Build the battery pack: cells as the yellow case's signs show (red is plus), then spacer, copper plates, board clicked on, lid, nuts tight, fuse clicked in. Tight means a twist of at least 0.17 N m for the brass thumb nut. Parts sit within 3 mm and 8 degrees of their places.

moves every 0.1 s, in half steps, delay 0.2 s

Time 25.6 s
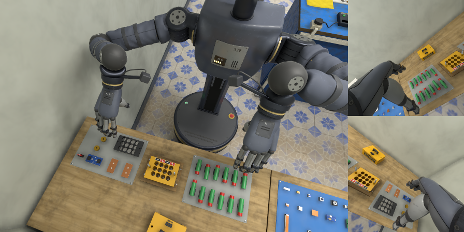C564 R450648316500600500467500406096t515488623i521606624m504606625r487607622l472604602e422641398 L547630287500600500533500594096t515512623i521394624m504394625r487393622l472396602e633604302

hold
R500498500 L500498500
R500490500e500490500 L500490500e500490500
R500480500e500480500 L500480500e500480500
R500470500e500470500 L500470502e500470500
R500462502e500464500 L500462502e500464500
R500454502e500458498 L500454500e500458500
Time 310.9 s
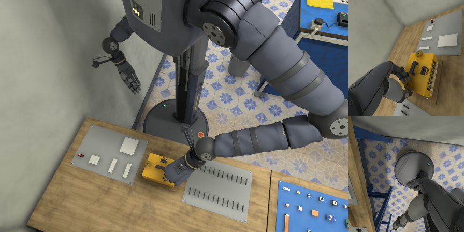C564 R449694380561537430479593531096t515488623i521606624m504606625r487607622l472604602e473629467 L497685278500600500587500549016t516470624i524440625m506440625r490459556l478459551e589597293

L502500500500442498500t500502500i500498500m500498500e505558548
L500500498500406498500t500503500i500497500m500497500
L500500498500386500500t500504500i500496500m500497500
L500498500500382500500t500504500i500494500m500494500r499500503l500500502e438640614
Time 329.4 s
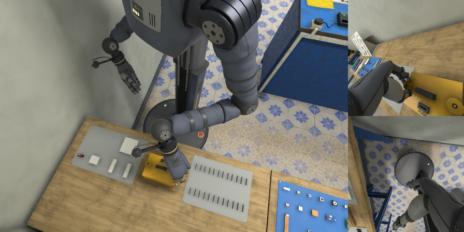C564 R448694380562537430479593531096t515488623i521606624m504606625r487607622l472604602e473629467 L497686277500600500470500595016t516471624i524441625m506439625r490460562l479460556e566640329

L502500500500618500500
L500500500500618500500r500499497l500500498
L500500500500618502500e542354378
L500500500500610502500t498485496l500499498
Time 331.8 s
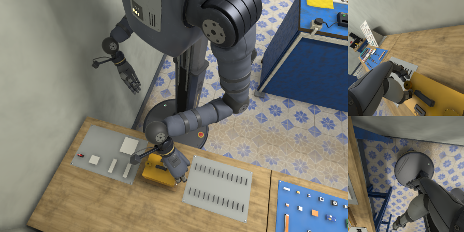C564 R448694380561537430479593531096t515488623i521606624m504606625r487607622l472604602e473629467 L497686278500600500434500575028t515475624i524431626m506431625r490460564l478461558e552646334

Lt500496500i500505500m500505500
L500500498500502500500t500495500i500506500
Lt500495500i500506500m500505500
L500500500500504500500t500500499i500506500m500505500
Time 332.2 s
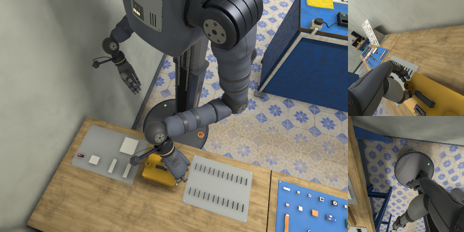C564 R449694380561537430479593531096t515488623i521606624m504606625r487607622l472604602e473629467 L497686278500600500434500576022t515472625i524435626m506435626r490460566l479461559e552646334

L502500500t500501500i500506500m500505500
L502500500500504500500t500498499i500502499m500501499
L500500500500504500500t501490498i499502498m500502498r500500499
L498500500500506500500t501484496i499504498m500504498r500500497l500500497
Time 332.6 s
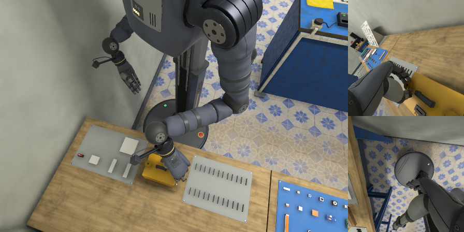C564 R449694380561537430479593531096t515488623i521606624m504606625r487607622l472604602e473629467 L498686277500600500436500577019t515474625i524440626m506439626r490460566l479461559e553646334

L500500500500516500500t501483496i499506498m500506498
L502500500500554500500t501485496r500500497
L502500498500594500500m500507497r500500497l501499498e616442455
L504500497500614502500l501499498
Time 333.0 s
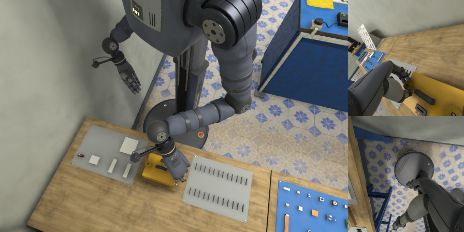C564 R448694380562537430479593531096t515488623i521606624m504606625r487607622l472604602e473629467 L497686277500600500451500587016t516470624i524440625m506438625r490460563l479461556e559644332

L502500498500618502500r500500497l500499498e626390415
L502500498500616500500
L500500498500616500500t498485495m499504498r500499497l500500498e577360383
L500500500500618502500
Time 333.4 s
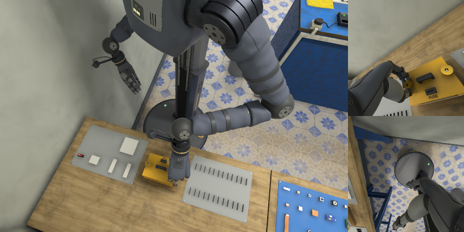C564 R449694380561537430479593531096t515488623i521606624m504606625r487607622l472604602e473629467 L497686277501600500532500595016t517471624i524440625m507440625r490460560l479459554e584623316

L500498500500610502500t497485496r500499498l500499498
L502498498500570502500
L501498496
Li499507498r500499499
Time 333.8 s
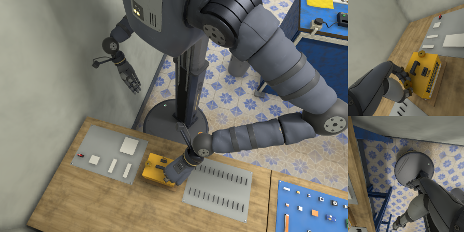C564 R449694380561537430479593531096t515488623i521606624m504606625r487607622l472604602e473629467 L497686278500600500586500550016t516470624i524439625m506439625r490459557l478459552e589598295

hold
Lt499490497i499506498
L499500496500494500500t500497499i499502499m500502499
L500500498500480500500t500501500i500499500m500499500r500501501
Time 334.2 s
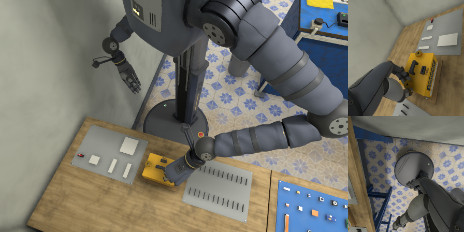C564 R449694380561537430479593531096t515488623i521606624m504606625r487607622l472604602e473629467 L498686278500600500587500549016t516470624i524439625m506439625r490458556l478458551e589598294

L500500498500442500500t500502500i500498500m500498500
L500500498500406500500t500502500i500496500m500496500e492612597
L500500500500386500500t500503500i500496500m500495500
L500498500500382500500i500495500r500500502l501502502e431642619
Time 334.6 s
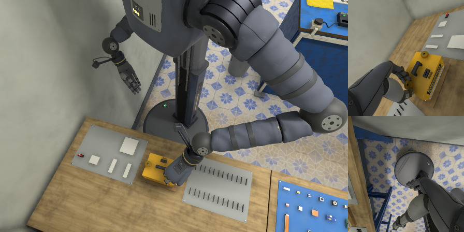C564 R449694380561537430479593531096t515488623i521606624m504606625r487607622l472604602e473629467 L497686277500600500562500578022t516474625i524437625m506436625r490459557l478458551e589610305

L498498500500380498500t499502500m500497501r500501506l501502503
L498500500500382498500t499500500l500501506e376614587
L496500503500382498500m501499500r500500503l500501505
L498500502500390498500r500500502e365568548
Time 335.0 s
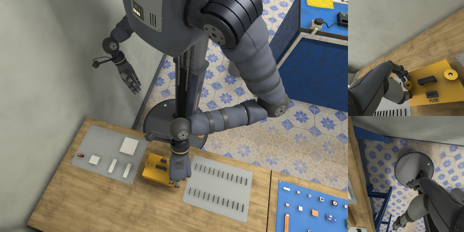C564 R449694380561537430479593531096t515488623i521606624m504606625r487607622l472604602e473629467 L498686277499600500481500598029t515476625i524432625m506432625r491460562l479460555e571637328

L496500503500430498500r500500502l500500502
L496500503500474498500
L500500500500494500500r500500502
hold
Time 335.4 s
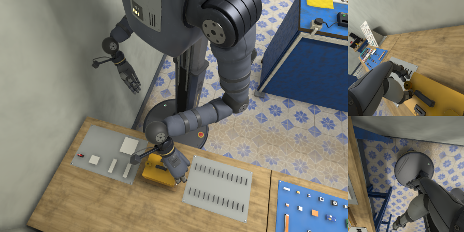C564 R448694380561537430479593531096t515488623i521606624m504606625r487607622l472604602e473629467 L497686277500600500435500576029t515475625i524432625m507432625r491460565l478461559e552646335

hold
L498500500500502500500t500495500i500504500m500504500
L500500500500504500500t500494500i500505500
Lt500494500i500505500m500504500
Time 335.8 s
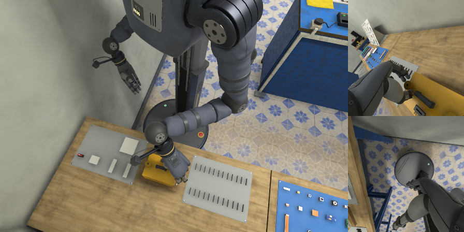C564 R449694380561537430479593531096t515488623i521606624m504606625r487607622l472604602e473629467 L497686277500600500434500575027t515474625i524433625m507433625r491460566l478461559e552647335

L502500500500502500500t500500499i500505500m500505500
L502500498500504500500t500500499i500505500
Li499505500m499500500
L500500500500508500500t500499500i499506500m500499500
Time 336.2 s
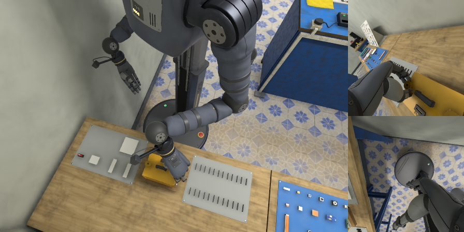C564 R449694380561537430479593531096t515488623i521606624m504606625r487607622l472604602e473629467 L498686277500600500436500577019t515473624i524439625m507438625r491460566l478461559e553646334

L500500502500518500500t500496499i499501499m500502499
L500500500500554500500t500491498i499503498m500505498r499499498l500500499
L500500500500592500500t500491498r500500497l501500497e612442456
L502500500500612500500t500490498i500504499r500500497
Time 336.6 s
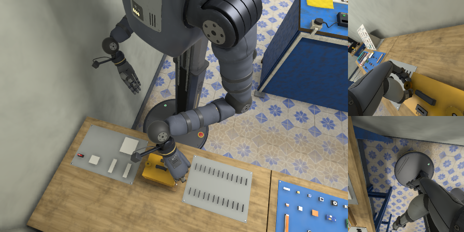C564 R448694380562537430479593531096t515488623i521606624m504606625r487607622l472604602e473629467 L497686277500600500452500588018t516472624i523441625m506439625r490460565l478461559e559644333

L502500500500618500500t500489497i499505499m500504499r500500497l501499497e624392415
L502500500500618500500t499488497i499506498r500500497
L500500500500618502500t498486497i499507498m500504499r500500497l500500498e579358383
L500500500500618502500t497486496m500505498r500500497l500500498
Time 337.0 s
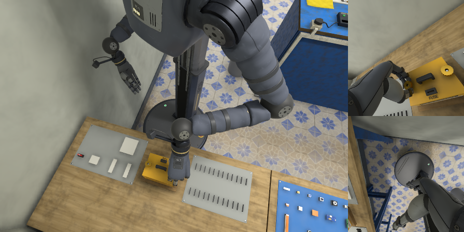C564 R449694380561537430479593531096t515488623i521606624m504606625r487607622l472604602e473629467 L497686277501600500542500591016t517471624i524441625m506440625r490460561l479460555e584623316

L502500500502610502500l500500498
L504500497502568502500r500499498l500499498
L503498495500526500500t499487496l500499498
hold
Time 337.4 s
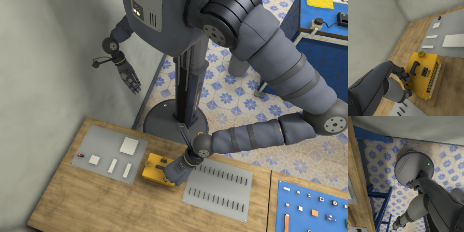C564 R449694380561537430479593531096t515488623i521606624m504606625r487607622l472604602e473629467 L497686278500600500587500550016t516471624i524440626m507439625r490460558l479459553e589598294

L502500498i498508497r499499499l500499499
L502500498500498502500t499491498i498506498m499505499
L502500498500492500500t500497499i500502499m500502499r501500500
L502500498500478500500t500501500i500499500m500499500r501501501l500501501
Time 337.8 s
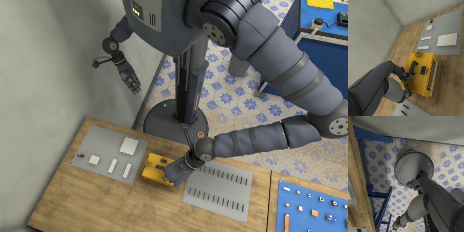C564 R449694380561537430479593531096t515488623i521606624m504606625r487607622l472604602e473629467 L497686278500600500588500548016t516471624i524440626m506439625r490459557l478458551e589598294

L500500498500442500500t500502500i500498500m500498500
L500500498500406500500t500503500i500497500m500497500e491614600
L502500498500386500500t500503500i500496500m500496500
L500500500500382498500t500504500i500493500m500495500r499501502l501501502e429640619
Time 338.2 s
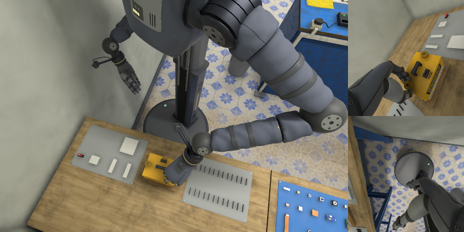C564 R449694380561537430479593531096t515488623i521606624m504606625r487607622l472604602e473629467 L497686277500600501562500578022t516474624i524438626m506437625r491460558l478459552e589611306

L498498500500382498500t499500500r499499505l501502503
L496498501500382498500i499497500r499499505l501501505e376614587
L496500501500380498500r500500503
L496500501500390498500r500501503l500500503
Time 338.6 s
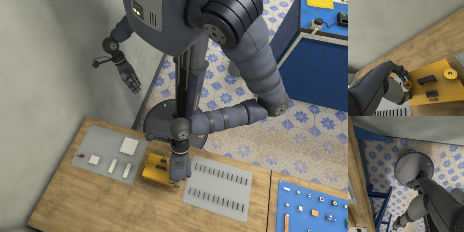C564 R449694380561537430479593531096t515488623i521606624m504606625r487607622l472604602e472629467 L498686277499600501482499598029t515476624i524431626m506432625r490459562l479461556e571637328

L496500503500430498500r500500502e411536523
L498500502500472498500r500500502l500500502
hold
hold
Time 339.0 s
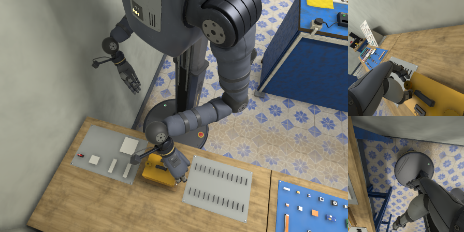C564 R448694380562537430479593531096t515488623i521606624m504606625r487607622l472604602e473629467 L497686278500600500434500575028t515475624i524431626m506432625r490460565l479461559e552646335

hold
hold
L498500498500502500500t500495500i500506500m500505500
hold
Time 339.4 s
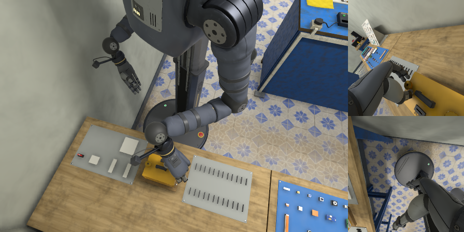C564 R449694380561537430479593531096t515488623i521606624m504606625r487607622l472604602e473629467 L498686278500600500434500575028t515475624i524431626m506432625r490460566l479461560e552647335

L500500498500504500500t500495500i500507500m500505500
Lt500501500i500507500m500505500
L502500500500504500500i500507500m500505500
L502500500500504500500t500498499i500502499m500501499
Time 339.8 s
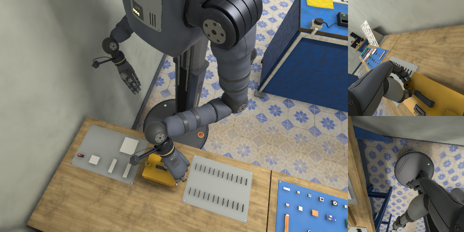C564 R449694380561537430479593531096t515488623i521606624m504606625r487607622l472604602e473629467 L497686277500600500436500577019t515472625i524439626m506437626r490460566l479461560e552646334

L500500502500508500500t501491498i499503498m500502498r500500499l500500499
L498500502500518500500t501485497i499504498m500504498r500500497l500500497
L500500500500554500500t501483496i499507498m499506498l501500497
L502500498500592500500r500500497e614444458
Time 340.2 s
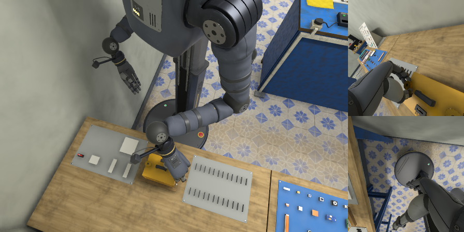C564 R448694380561537430479593531096t515488623i521606624m504606625r487607622l472604602e473629467 L497686277500600500442500581017t516471624i524440626m507438625r490460564l479461558e555646334

L504500497500612502500i499507498m500507497r500500497l501499498
L504500497500616502500l500500498e627392417
L502500498500616502500t499485496r500500497l500500498
L500500498500618500500m500505498l500500498e579360383
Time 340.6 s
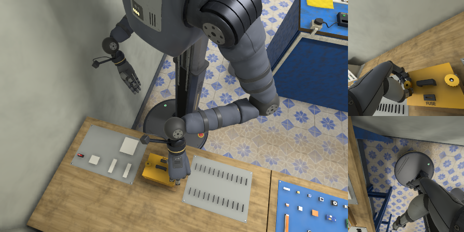C564 R449694380561537430479593531096t515488623i521606624m504606625r487607622l472604602e473629467 L497686277500600500512500599016t517471625i524441626m506440625r490460561l479460555e579630322

L500500500500618500500i498508497r500499497l500499498
L500500500500610502500
L502498498500568502500t498485495l500499498
L503498495500526502500r500499499
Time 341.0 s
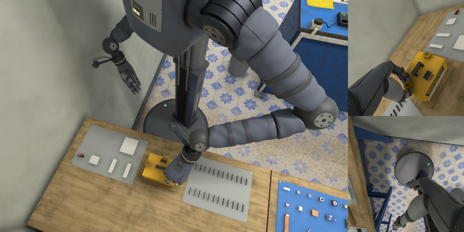C564 R449694380561537430479593531096t515488623i521606624m504606625r487607622l472604602e473629467 L497686278501600500582500558016t516471625i524441625m507439625r490459558l479459553e589602298

hold
hold
L502500498500492500500t499489497i499506498m500505498r500499499
L500500498500478500500t500497499i499502499m500502499r499500500
